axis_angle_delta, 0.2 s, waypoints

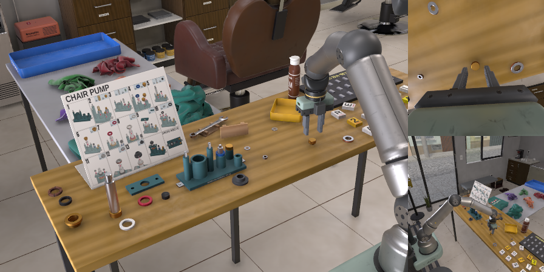R 602 -206 54, 0 0 -100, -26 -96 0, 39. Base. Camera -423 766 861, 76 -41 -51, -51 -86 -6

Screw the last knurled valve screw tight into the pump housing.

position: -0.1 0.1 -0.9; rotation: -0.22 0.97 0.00 0.5
base: 0.0 0.0 0.0
